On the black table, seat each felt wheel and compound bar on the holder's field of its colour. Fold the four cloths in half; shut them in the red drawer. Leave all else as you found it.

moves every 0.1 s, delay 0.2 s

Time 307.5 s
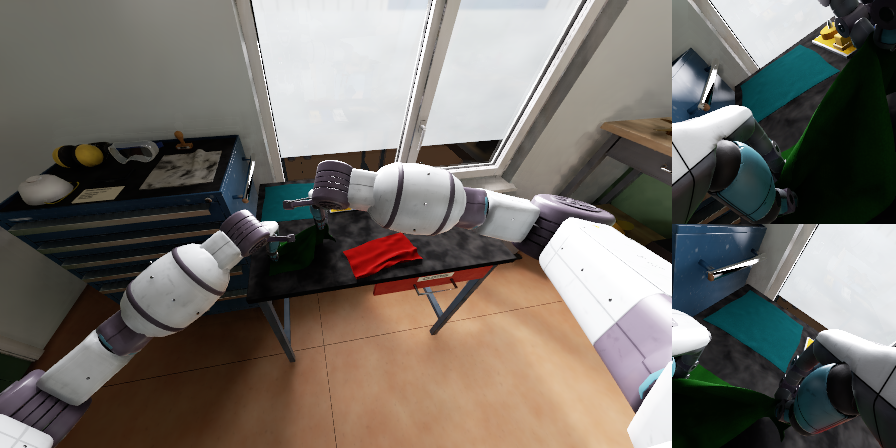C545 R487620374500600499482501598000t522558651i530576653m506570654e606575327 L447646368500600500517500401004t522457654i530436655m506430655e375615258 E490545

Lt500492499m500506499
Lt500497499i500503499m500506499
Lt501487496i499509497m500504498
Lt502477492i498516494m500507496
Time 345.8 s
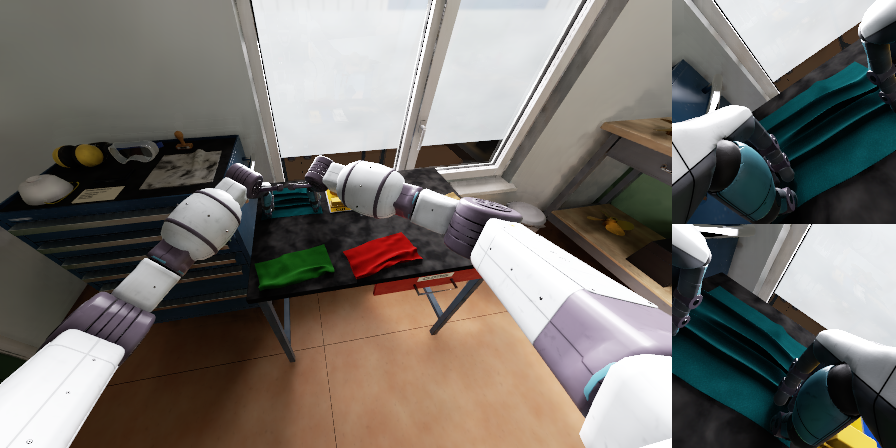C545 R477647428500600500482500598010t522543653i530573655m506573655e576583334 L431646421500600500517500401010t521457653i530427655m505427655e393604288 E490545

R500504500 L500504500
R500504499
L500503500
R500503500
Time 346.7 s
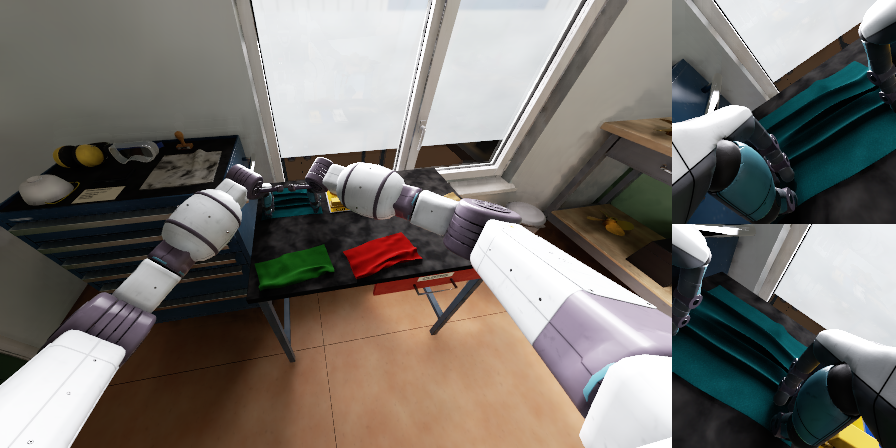C545 R477648429500600500482500598010t522543653i530573655m506573655e576583334 L431647421500600500517500401010t521457653i530427655m505427655e393604288 E490545

R502502490 L502503490
R502502489t500501500 L502502489i500504498m499501500
R502502489t500505499i500497499m500499500 L502502488i500504499
R502502489t500505499i500496499 L502502488t500499500
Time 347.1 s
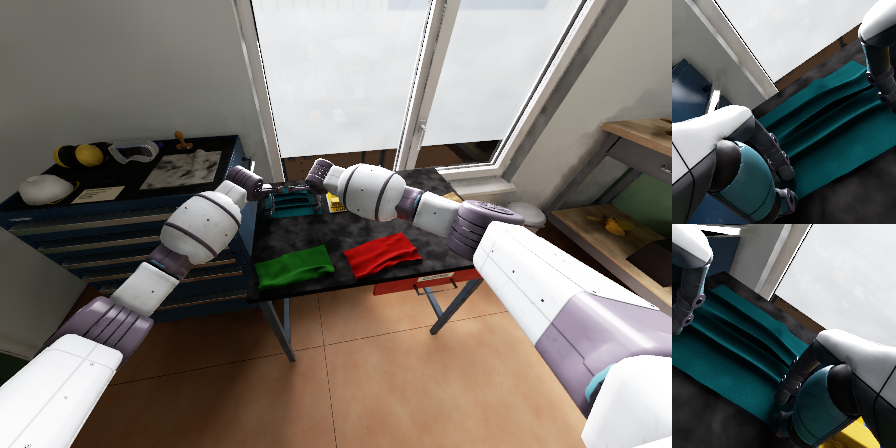C545 R477648426500600500482500598010t522544653i530575654m506573654e578584334 L432647419500600501517501402012t521458653i530424655m506426655e392605286 E490545

R502502488 L501502489
R502502488 L502502489i500499500
R502502489i500499500 L502502489
R502502489t500498500i500501500 L502502488t500501500
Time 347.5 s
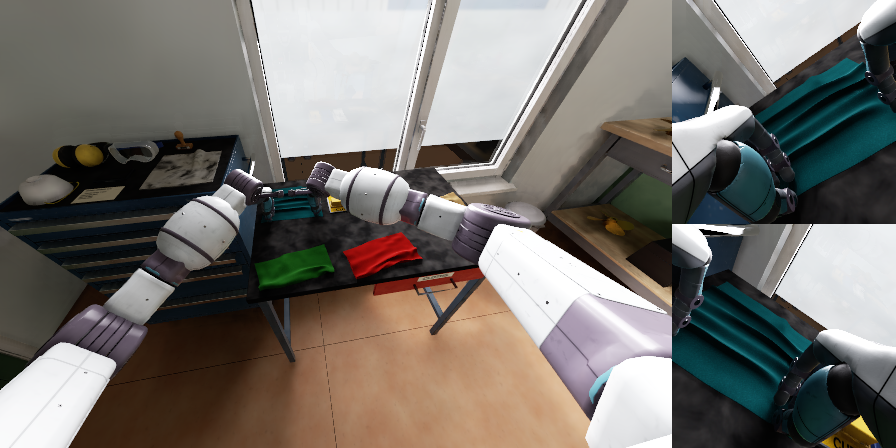C545 R478648421500600500482500598003t522549652i530572653m506573654e581585332 L432647414500600501517501401010t521457653i530428654m505426655e390607283 E490545

R502502488i500502501 L501502488i500500501m501502499
R502503488t500497501 L501502488
R502503488 L502502489
R502503488 L502502489
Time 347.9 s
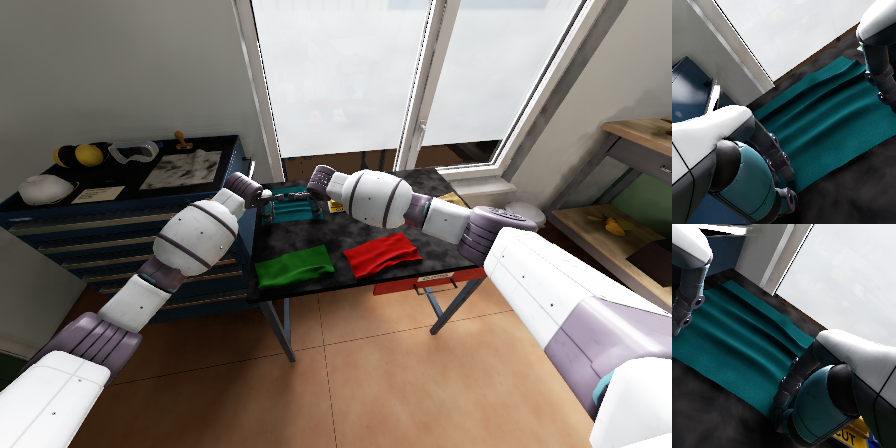C545 R479648417500600500482500598004t522548652i530572653m506573654e584586331 L433647410500600501517501401011t521457653i530427654m505426655e388609280 E490545

R502503489t500496501m500501501 L502502490i499502499
R502503491 L501502492m500499500
R502503493i500495499 L500502494
R501503495 L500502495i500502499
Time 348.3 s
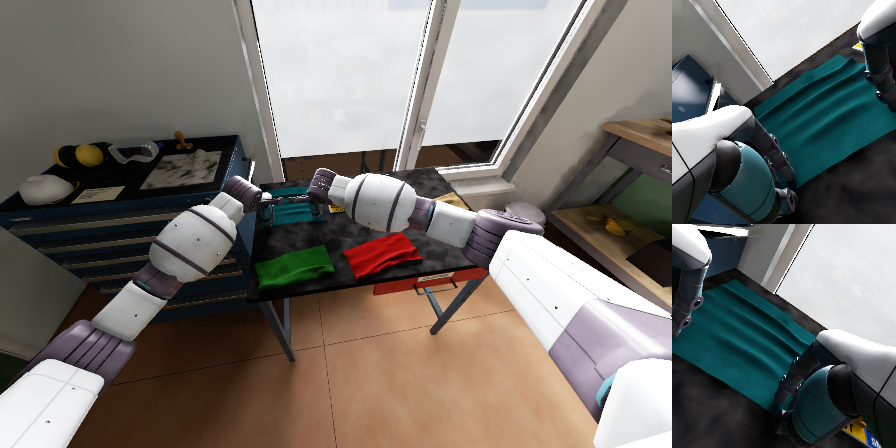C545 R480648413500600501482499598008t522546653i530576655m506573654e586587330 L434647406500600501517501401011t521457653i530425655m506427654e386610277 E490545

R500503496i500495499 Li500503499
R500503498
Rm500498499
Ri500501500
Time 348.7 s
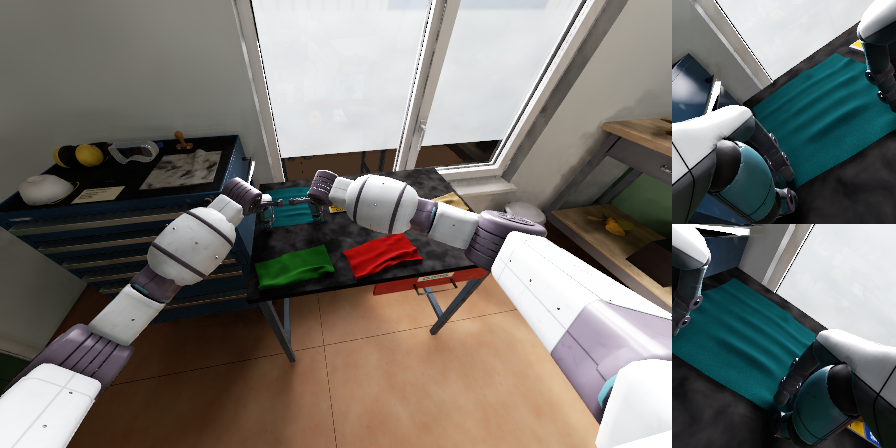C545 R480648411500600501482499598010t522543653i530572654m506575655e587587329 L434647404500600501517501401010t521457653i530426654m506427654e386611276 E490545

Rt500498500i500504500m500499499 Lt500504501i500498500m500497501
R500501499t500494500i500507501m500504500 L500499500t500509501i500494500m499493501
R500498500t500489500i500512500m500509500 L500497501t500514501i501488500m499488501
R499493501t500484500i500516500m500511500 L499492502t500518500i500488500m499484500
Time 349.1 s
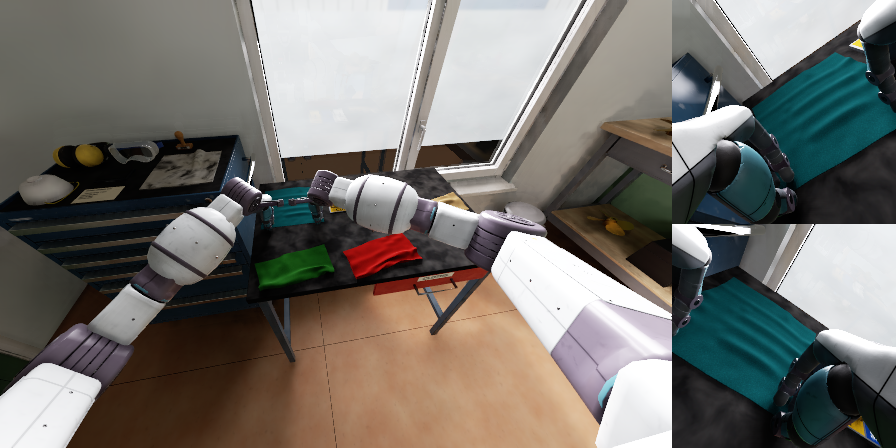C545 R480648411500600500482500598009t522543653i530573654m506573654e587587329 L434647404500600500517500401010t522457653i529427654m506426654e386610276 E490545

R499490504500501500500t500490500i500514500m500509500 L499489505t500508500m500491500
R498491511t500496500i500505500 L498490511t500502500m500498500
R497494518i500499500 L497495518
R496497523499500500500i500497500 L495498523t500498500
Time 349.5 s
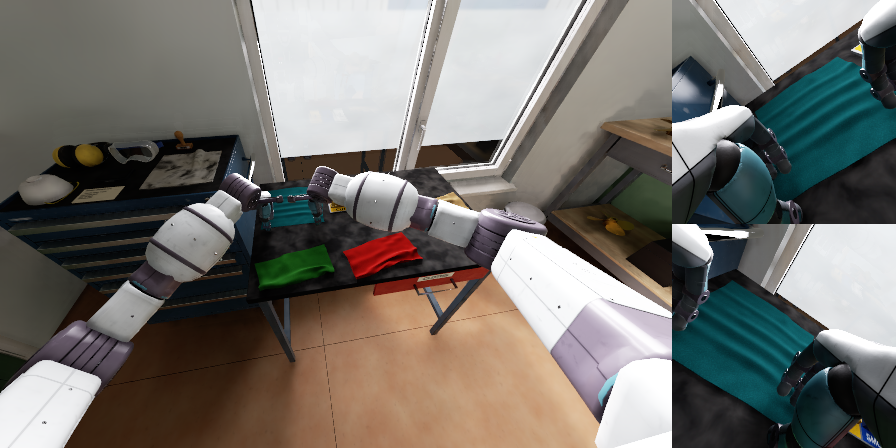C545 R480645412500600500483500599038t521529653i530589654m506585654e587587330 L434644405500600500517500401040t521473654i530414654m505411655e386609277 E490545

R496500524e485493507 L495499524500499500500
R496501523e485494507 L496500524
R496499522e485495506 L496500523
R496499523e485496505 L497500523
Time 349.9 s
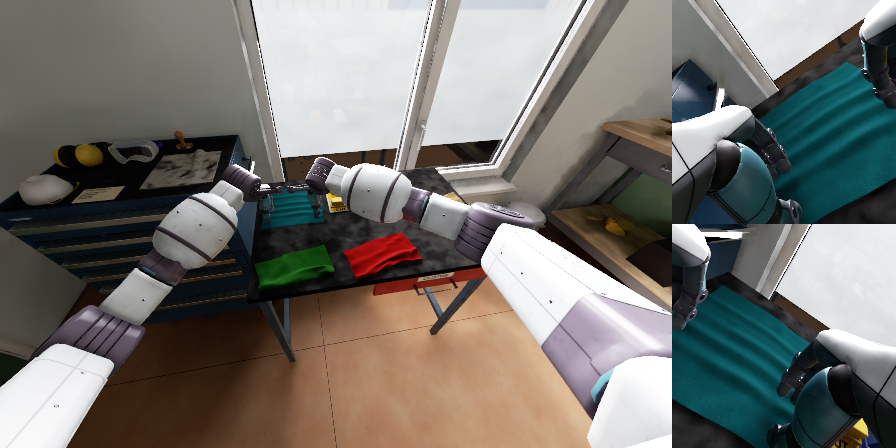C545 R478644421500600498483502599036t522529653i530587654m506586654e582584332 L432643414500600499518499402037t522471654i530414654m505413655e389607283 E490545

R496499523 L496499523
R496502522 L496500523
R496502522 L496502522
R497504519 L497504519
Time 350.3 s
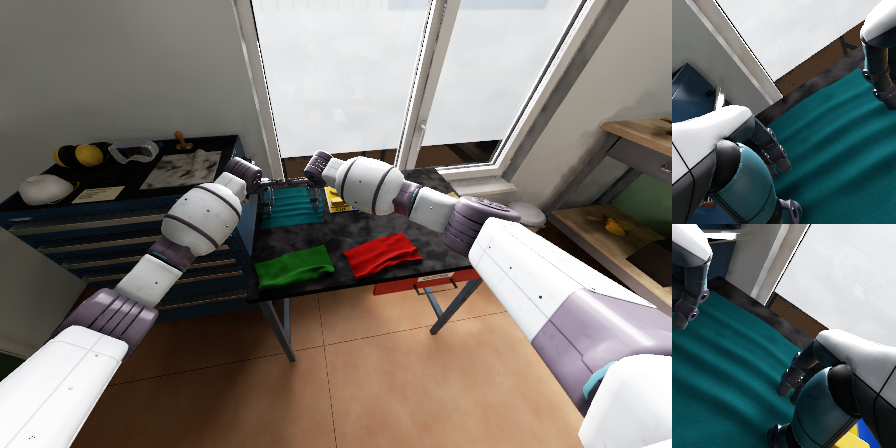C545 R477644430500600498483502599036t522529653i530586654m506586654e575582335 L431643423500600499518499402037t522471654i530414654m505413655e394603290 E490545

R498506513 L498507513
R499507508 L498505508
R500504505 L499503505
hold
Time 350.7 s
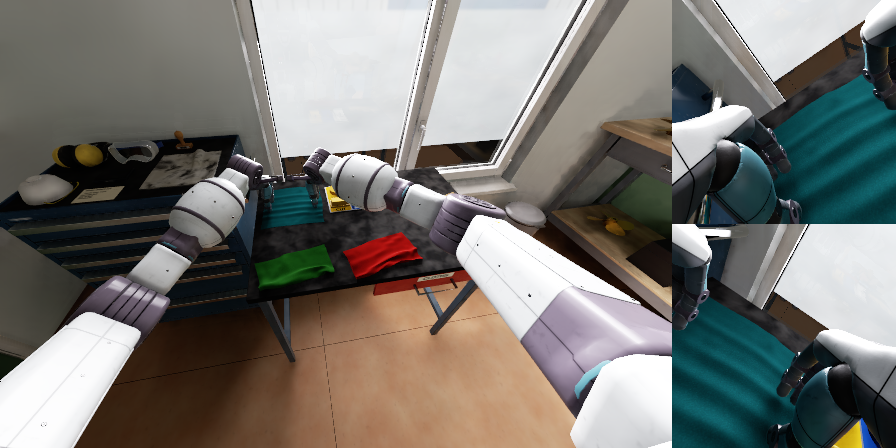C545 R475645437500600498483502599036t522530653i530586654m506586654e568582336 L430645430500600499518499402037t522471654i530414654m505413655e399600295 E490545

R500501500
hold
hold
Rt500501500m500499500 L500501500t500497500m500503500
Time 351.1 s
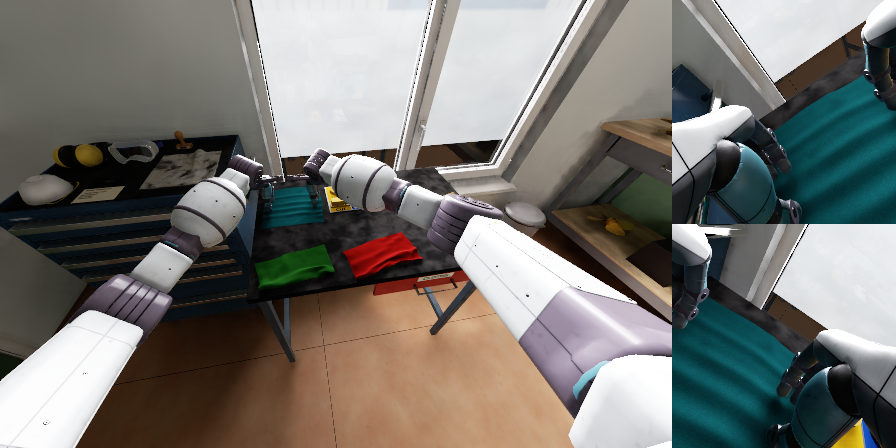C545 R475646438500600499483501599036t522530653i530586654m506586654e567582336 L429645431500600500518500402037t522471654i530414654m505413655e400600296 E490545

Rt500504500i500496500m500496500 Lt500496500i500503501m500504500
R500500501501500500500 L500502500
Rt499500500i500501500m500501500 L500502499i500504500
R499500501t500505499i500498500m500499500 L500502499t500495499i500502499m500502499
Rt500501500i500499500 Lt500499500i500501500m500501500
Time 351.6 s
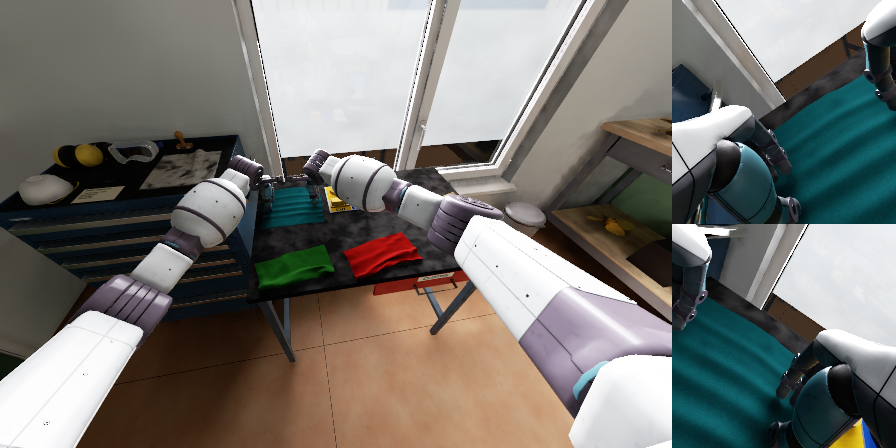C545 R475646438500600500483500599030t522533653i530583654m506583654e567582336 L429645431500600500518500402030t522467654i529416655m505417655e400600295 E490545

Rt500502500i500498500m500499500 L500501500
Rt500506499i500496499m500498499
Rt500499500i500499500m500500501
hold
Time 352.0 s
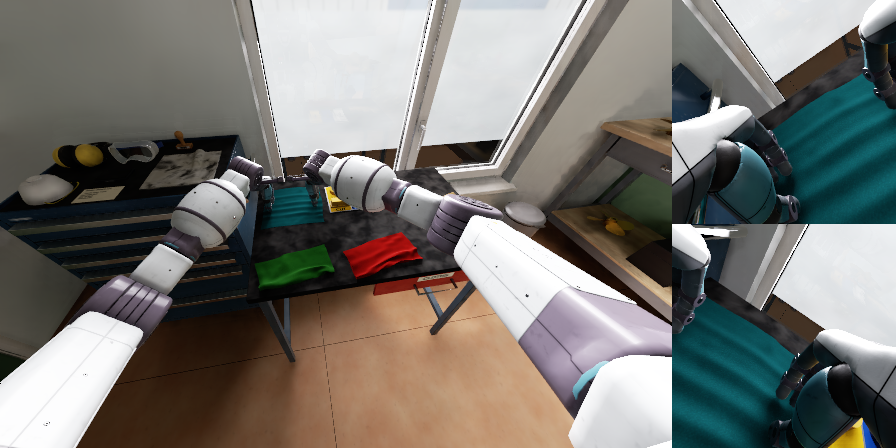C545 R475646438500600500483500599028t521534653i530583654m506583654e567582336 L429646431500600500518500402028t522465653i529417655m505418655e400601295 E490545

Rm500500501
R500502500 L500502500
R500505500i500501500 L500505500
R500506500 L500507500
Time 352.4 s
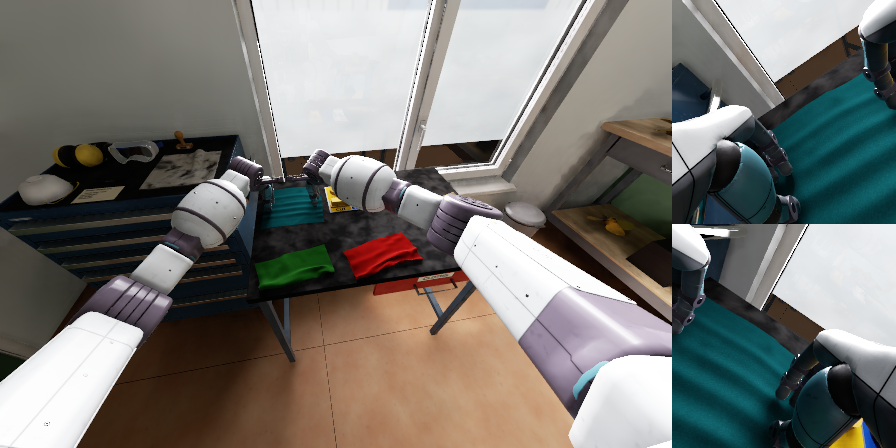C545 R475646438500600500483500599028t521534653i530582654m506582655e567582336 L429646431500600500518500402028t522466654i529418655m505418655e400601295 E490545

R500506500 L500507500
R500506500
R500505500500500500500 L500506500
L500505500t500501500i501500500m501499500
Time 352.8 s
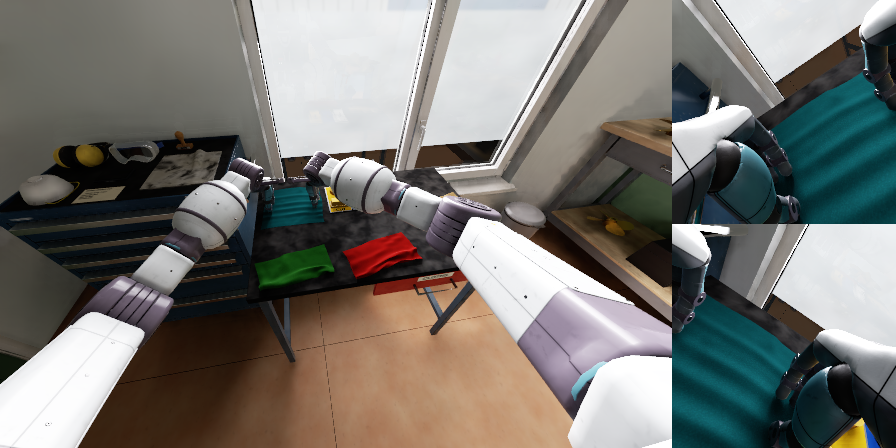C545 R475648439500600500483500599028t521534653i530582654m506582655e566583336 L429647432500600500518500402028t522466654i529418655m505418655e400601296 E490545

hold
Rt500500501
hold
L500504500t499501500
Rt500501500m500498499 Lt499499500i500503500m500501500
R500504500t500505500i500496501m500494500 Lt499495500i500506500m500505500
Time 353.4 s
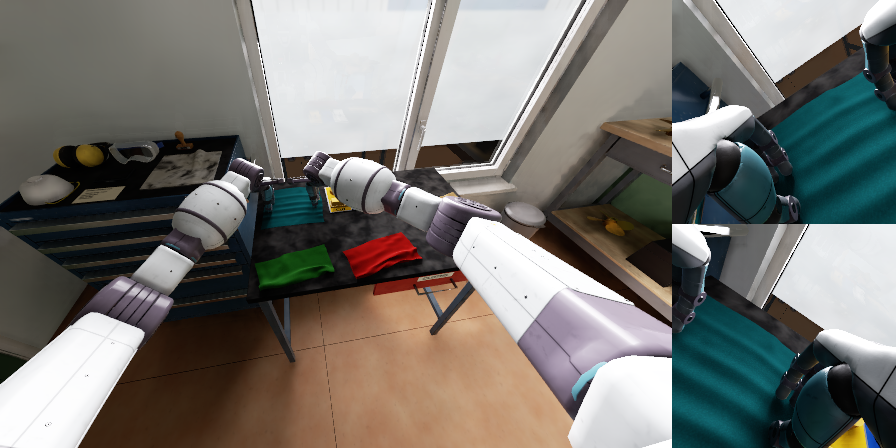C545 R475648439500600500483500599028t521534653i530582654m506582655e566583336 L429647431500600500518500402028t522466653i530418655m506418654e400601295 E490545

Rt500506500
Ri500495500m500495500 Lt500495500i500502499m499505500
Rt501507499i500493499m500494499 Lt500495500m499505500
Rt500507499i500492499m500494500 Lt500495500m500505500
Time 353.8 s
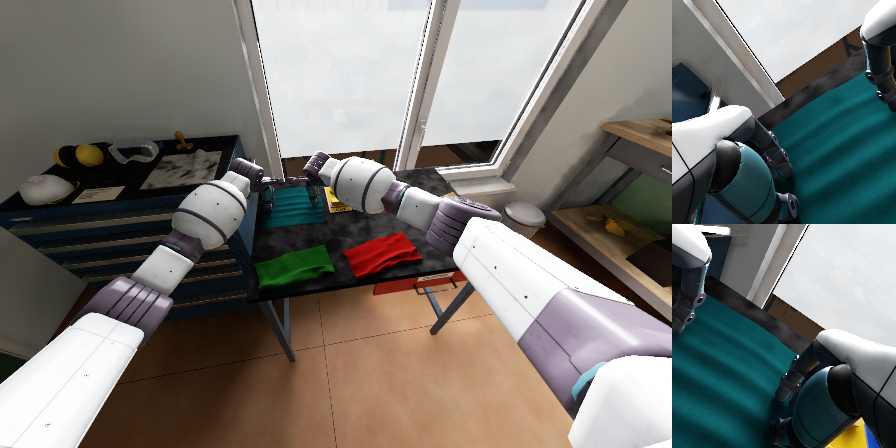C545 R475647438500600500483500599022t521537654i530580655m506577655e566583336 L429647431500600501518501402021t521462653i530419656m506422654e400601295 E490545

Ri500494500 Lt500495500m500505500
Rt500507499i500495500m500495500 Lt500495500i500499501m500506500
Rt500507500i500495500m500494500 L500505501t500494499i500499500m500506499
Rt500505500i500494500 Lt500493499m500506499
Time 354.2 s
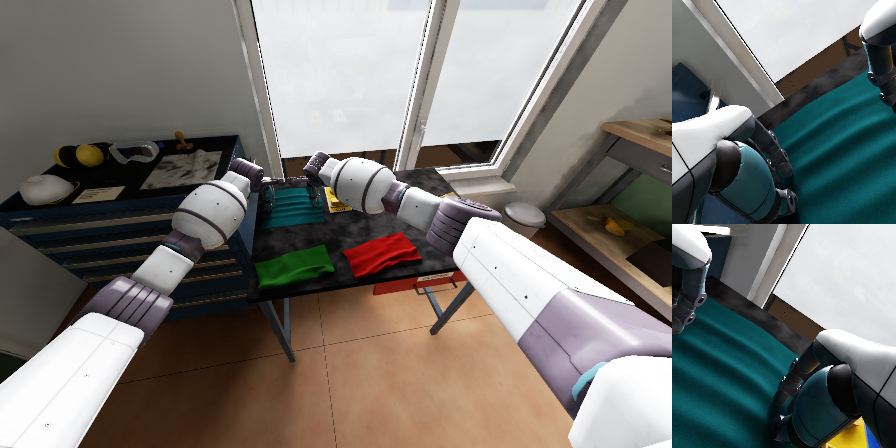C545 R475647438500600500483500599012t521540654i530573655m506571655e566583336 L429647431500600500518500402015t521458654i530420654m506427655e400601295 E490545

Rt500504500i500494500m500495500 Lt501492499m500506500
Rt500506499i500496499m500494499 L499504501t501492499m500505500
R500506501t500506500i500498499m500494500 Lt501491499i500499500m500505500
Lt501491499m500505500
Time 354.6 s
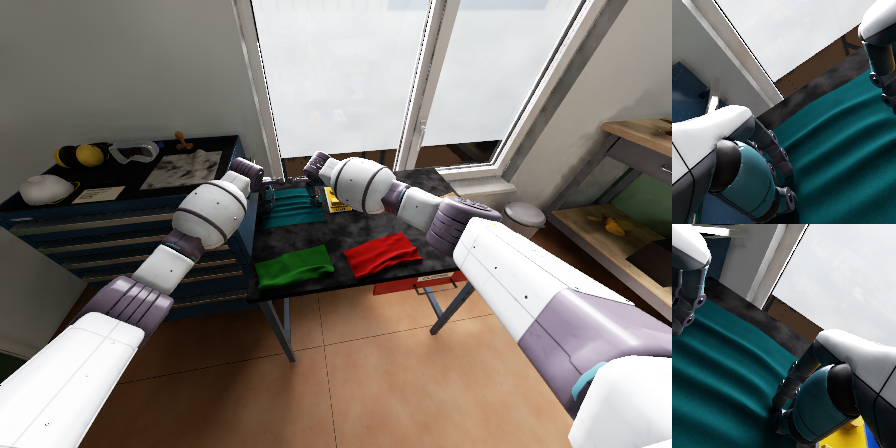C545 R475647439500600501483499599001t521546654i530569656m506565655e566583336 L430647431500600500518500402010t521457654i530419654m506433655e400601296 E490545

R500505500t500503499i500497499m500499499 Lm500504500
Rt501512496i499490497m501495497 Lt500492499m500501500
R501505500t503522491i499484494m501491495 Lt501487496i500506499m501503498
Rt504530488i499480492m501489495 L499505501t502478491i499513496m501506496
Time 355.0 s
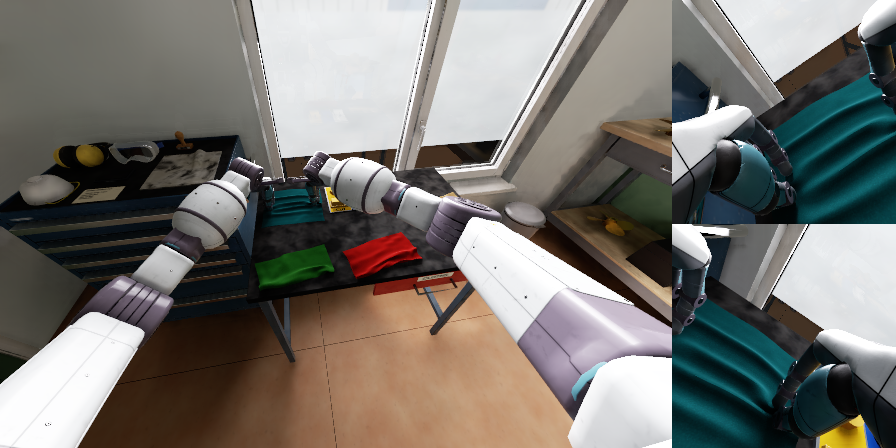C545 R475647439500600501483499599000t521548654i530568655m505563655e566583336 L429647431500600500518500402002t522450654i530418654m505438655e400601296 E490545

Lt503471487i499517495m501509495
Rt503529488 Lt502478490
hold
hold
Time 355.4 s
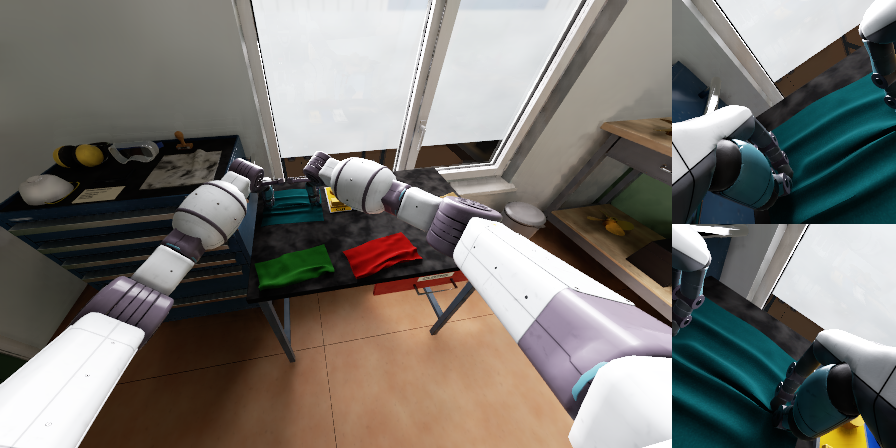C545 R475647438500600500483500599000t522549654i532563654m505560654e567583336 L429647431500600500518500402000t523438650i529426652m506442653e400601295 E490545

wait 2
R500503501 L500501501
R500502501 L500500501
R501500501 L500498501
R501497500i497485493 L500495500
R501495500 L500493500
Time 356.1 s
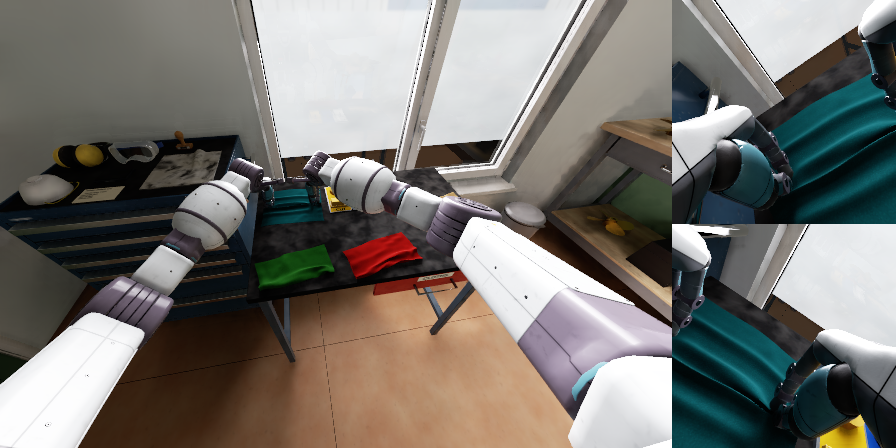C545 R475647438500600500483500599000t522550654i532562654m505560654e566583336 L429647431500600500518500402000t522438650i529425653m506442652e400601295 E490545

R500493500 L500493500
R500493500 L500493500
R500493500 L500493500
R500494500 L500494500
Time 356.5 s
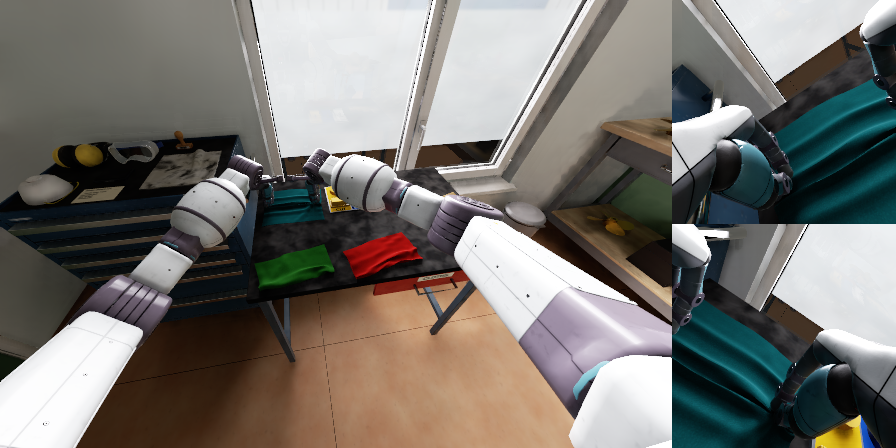C545 R475645438500600500483500599000t521553653i531563654m506557653e567582336 L429644431500600500518500402000t522438650i529425653m506442652e400600295 E490545

R500494500 L500495500t502484492m500502498
R500495500 L500496500
R500497500 L500497500
L500498500t502487494i500509497m501502499
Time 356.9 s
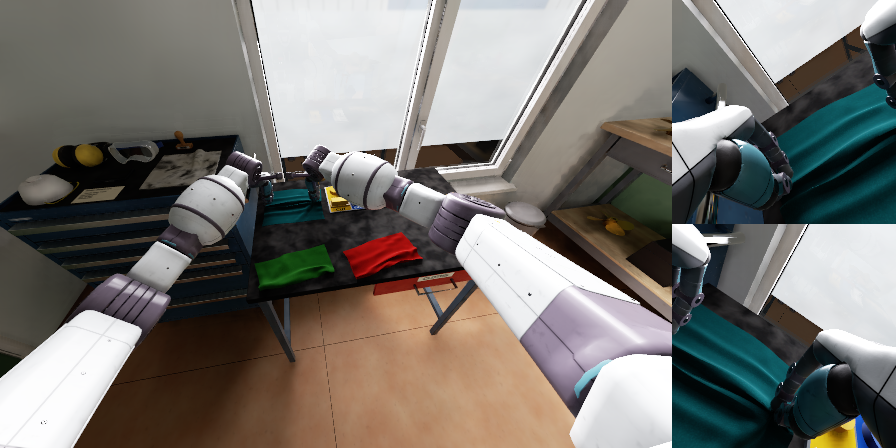C545 R475642438500600500483500599000t521553652i531564654m506557653e568581336 L429642431500600500518500402000t522438650i529425653m506442652e399600296 E490545

R500500500 Lt501495497i500504499m500499500
Lt500502499i501499500m500497501
Lt498509502i500495502m499496502
Lm499496502
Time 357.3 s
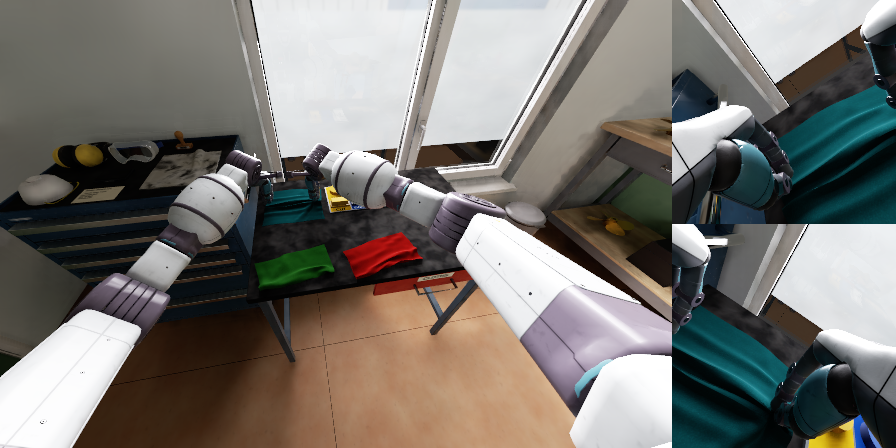C545 R475642438500600500483500599000t521553652i531564654m506557653e568581336 L429641431500600500518500402000t523438650i530424653m506441652e399599296 E490545

L501501500t498514503i500494501m499490503
Lt498523503i500492500m499484502
Lt499527501i500490500m500476501
Lt500523500m501483500
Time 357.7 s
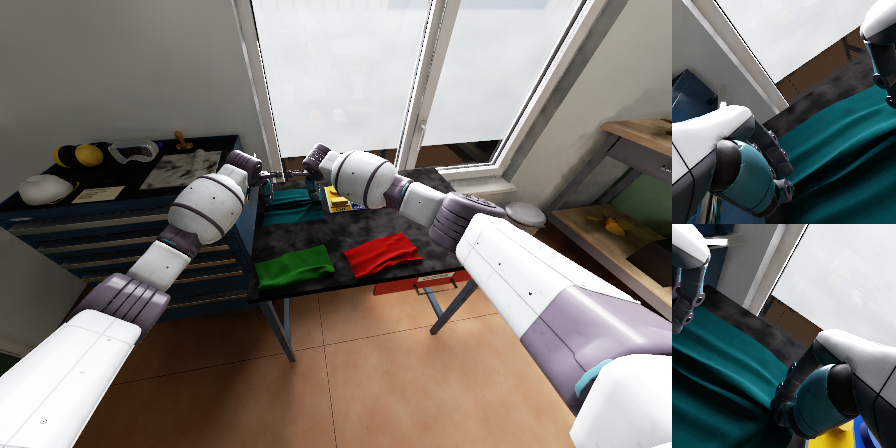C545 R475641438500600500483500599000t521553652i531564654m506557653e568581336 L429641431500600500518500402002t521449652i530419655m505434655e399599296 E490545

Lt500513500m501487500
Li500499500
hold
Li500501500
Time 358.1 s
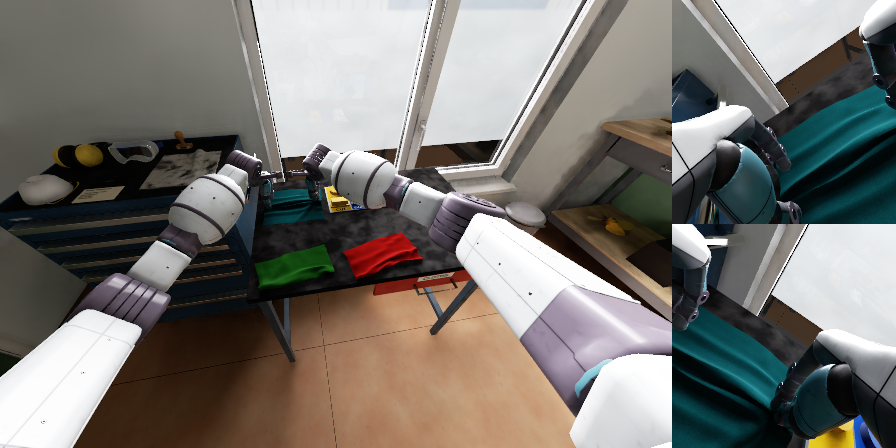C545 R475642438500600500483500599000t521553652i531564654m506557653e568581336 L430641431500600500518500402042t521474653i530410655m506413655e399599296 E490545

L500501500t500499501
L501502501t500499500
L502503502
L502503502500501500500
L501504501
